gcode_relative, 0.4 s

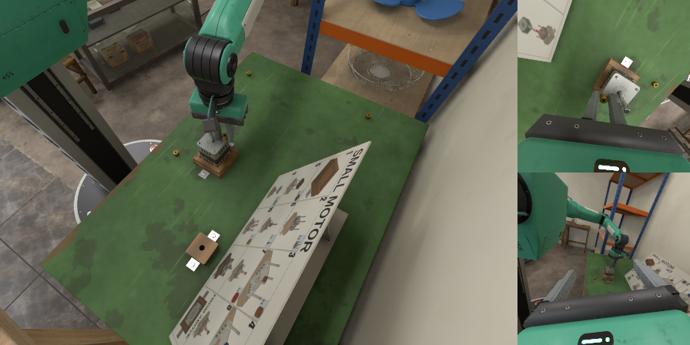R 323 -309 329, 14 99 -7, 90 -10 42, 110. L 511 116 100, 1 0 -100, -94 -35 0, 20. Base. Camera 795 -177 617, -27 42 -87, 84 54 0

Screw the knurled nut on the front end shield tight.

T2 G91 G1 X-0.2 Y0.0 Z0.4 A-0.4 B0.3 C51.7 S19.7
